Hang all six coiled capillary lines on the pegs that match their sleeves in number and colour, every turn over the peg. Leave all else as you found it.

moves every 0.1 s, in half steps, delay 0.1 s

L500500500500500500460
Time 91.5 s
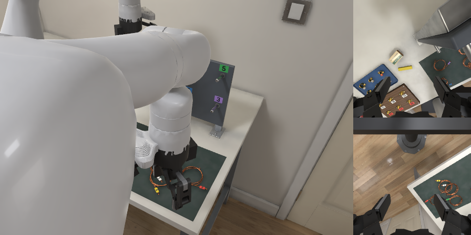C538 R500623339500600500453500588085e482520266 L465615476500600500547500412085e439527402

R501504506500498500500 L499502494500502498460
R504512514500496500500 L498506484500504498460
R505526528500492500500 L496512466497508494500
R509536543500488500500 L493520444495512491500
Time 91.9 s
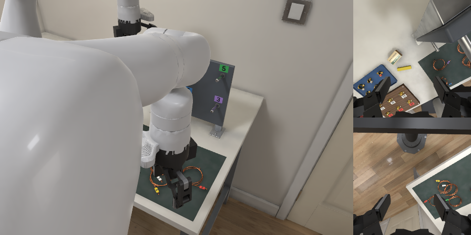C538 R500625341500600500451500587085e482520268 L464616473502600500545499411081e438526400

R510544553498484500500 L491526425494516485460
R513548557500484498500 L491532408494520483460
R511548559500484498500 L498538402492522481460
R509548559500484500500 L514540398491522479467
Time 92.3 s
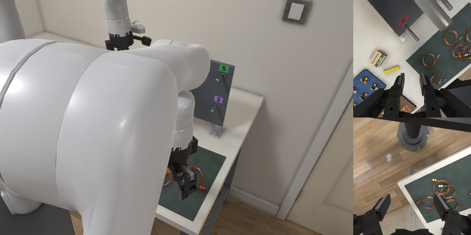C538 R503635353501600499441501581085e486527280 L462623456513599494532490406025e427519392

R511548559500484500500 L527544402491524479500
R513550557500484498500 L541544406491524479500
R513550557502484498500 L552544415492522481500
R511552555502484500500 L559542418492522481500
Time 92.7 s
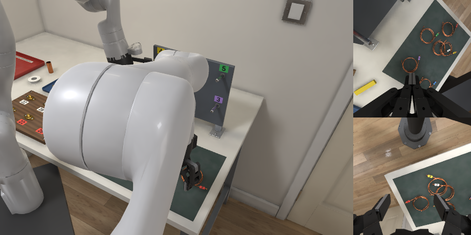C538 R505645366501600498432502573085e490537293 L470633434526595484512480403000e419516387

R510554551500486500500 L561546422490522481500
R509558543500488500500e505550546 L563546422489522479500
R506550532502492500500 L563546422491522479500
R504532520502496500500 L557550425492520481500
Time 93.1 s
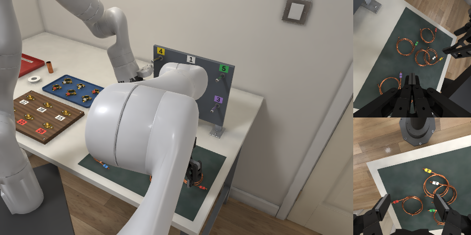C538 R507656376501600498425502566085e493549305 L482641419534590473494474404000e424517389

R501516510 L549552434494518485500
L536552445494512487500
R500500500 L522542461497506490500
L510528481498502496500
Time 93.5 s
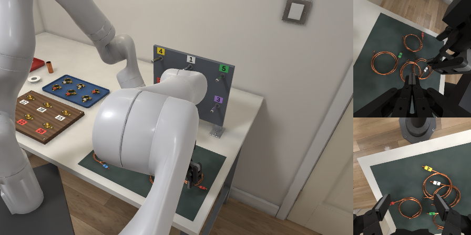C538 R508661378501600499424502565085e493552308 L493654402540584463477470407000e433522394

L505512493498502498500
L502506500500500498500
hold
hold
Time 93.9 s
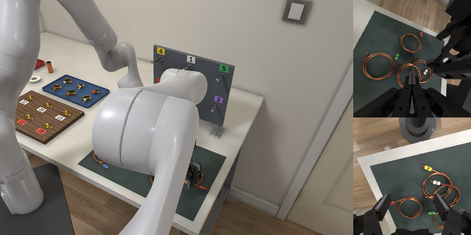C538 R508661378501600499424502565085e493552307 L494657400541583462476470408000e436524397

hold
hold
R500514500 L502512500
R500528500 L502526500
R500542500 L498540500
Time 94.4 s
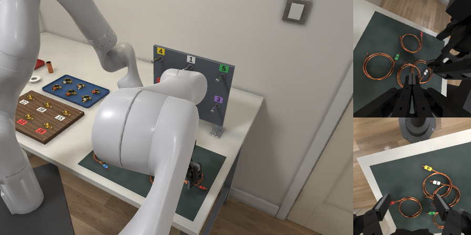C538 R508661379501600499424502565085e493552307 L494657401542583463476471408000e437524397

R498542500 L498540500
R498534500 L498534500
R500522500 L500522502
R500510500 L500512500
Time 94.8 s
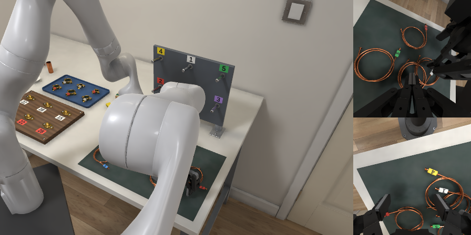C538 R507670378501600499424502565085e494556310 L494666401541583462476470408000e442529402

R502508498 L498506500
R503502494 L497502506
R507500487 L493502513
R508498485 L492500515
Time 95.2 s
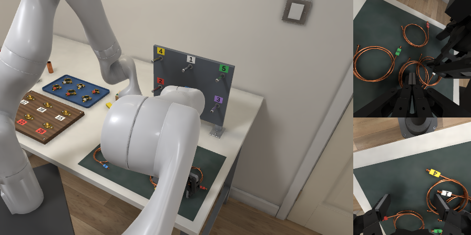C538 R508672378501600499424502565085e494556310 L493668401542583463476470408000e443530403

R510500485 L492500515
R512500482 L490500517
R512500482 L490500519
R508500481 L490500519
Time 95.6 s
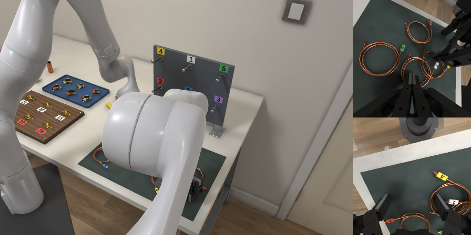C538 R510672375501600499424502565085e496554308 L491668404542583462476470408000e443530405

R508500481 L490500519
R512502478 L488500520
R513504476498498498500 L487502524
R515506474 L487502530
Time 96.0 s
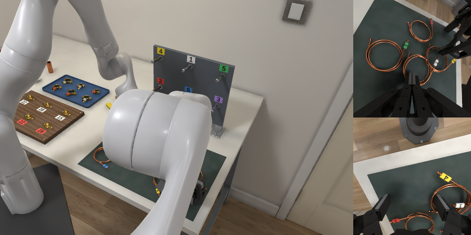C538 R511671372501600500424500565085e497551306 L490667406542582461475469408000e442530407

R517506476 L486504534
R517508476
hold
R517510474
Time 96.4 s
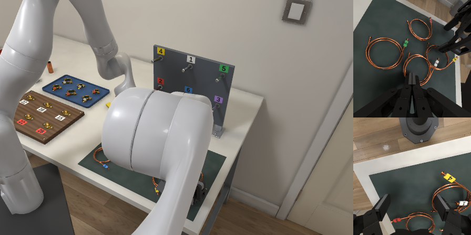C538 R511671372501600502424500565085e497550305 L489667407542581460474468409000e442531409

hold
hold
hold
hold
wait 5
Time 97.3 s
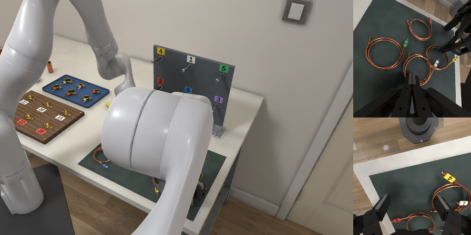C538 R511671372501600502424500565085e497550305 L489667407542581459474468409000e442531409

R508508481 L490500519
R498508486 L491500507
R490508483 L488500497
R488506481 L486500488
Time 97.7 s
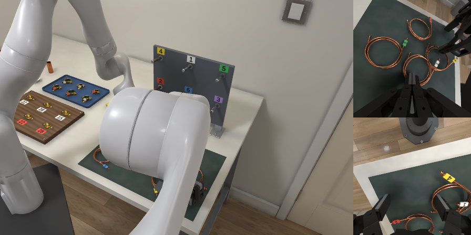C538 R509671372501600500424501565085e496550305 L488667406542582461475469408000e442530408

R487496490e484494500 L488498483
R490486501 L490494481
R493468507500502500500 L494478485
R491456505500508500460 L501464490502502502500
